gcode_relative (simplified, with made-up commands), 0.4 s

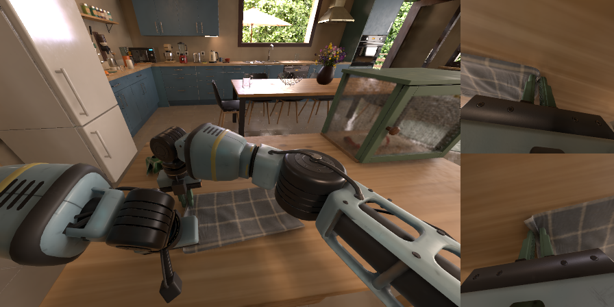R 559 78 814, -7 -4 -100, 1 -100 4, 11. L 435 79 815, 29 -6 -96, -1 100 -6, 10. Base. Head -8 35. Camera 233 -12 1218, 81 -11 -57, -14 -99 0

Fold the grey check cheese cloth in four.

T1 G91 G1 X-0.2 Y-3.8 Z-0.5 A-0.3 B0.2 C0.0 S6.6
T2 G91 G1 X-0.2 Y-4.3 Z0.3 A0.1 B-0.1 C0.0 S5.1
